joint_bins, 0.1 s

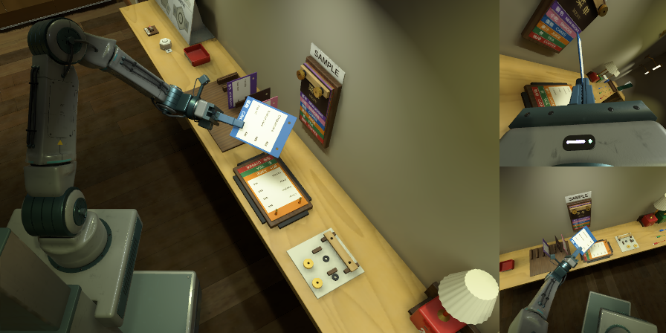R joints 1 42 -35 117 97 -63 -82, 371 -418 179, -37 -93 -9, -57 15 81, 1. Torso joints 471. Base. Camera -407 -466 984, 61 2 -79, 1 -100 -1

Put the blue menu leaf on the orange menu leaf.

134 130 130 124 137 127 112 0 128 128 128 128
